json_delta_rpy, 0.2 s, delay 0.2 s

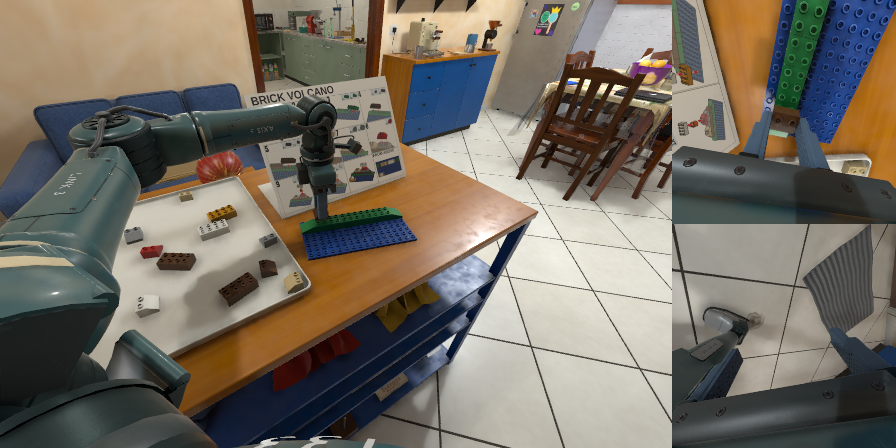R 6 -339 481, -43 0 -90, -69 -64 33, 110. L 534 334 924, 1 0 -100, -71 -71 -1, 31. Base. Head 30 39. Camera 104 43 1293, 67 39 -63, 50 -86 0

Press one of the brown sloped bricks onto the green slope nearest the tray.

{"left": {"position": {"x": -0.1, "y": -0.4, "z": -3.6}, "grip": 0.22}}
